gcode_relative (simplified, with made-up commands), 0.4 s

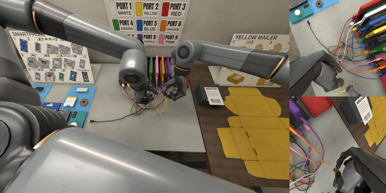R 411 14 132, -51 55 -66, 2 -76 -65, 0, tips 17 35 108, 25 57 108, 6 45 64, -14 42 57. L 386 71 160, 42 -63 -65, 28 -59 76, 16, tips 17 -30 124, 25 -63 124, 6 -63 125, -13 -40 66. Base. Head 18 58. Camera 116 22 574, 51 17 -84, 31 -95 0

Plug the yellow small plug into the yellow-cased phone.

T1 G91 G1 X6.9 Y23.4 Z-2.8 A0.9 B-0.9 C2.3 S0.5
T2 G91 G1 X3.2 Y-3.2 Z-1.9 A1.2 B0.4 C0.0 S15.9
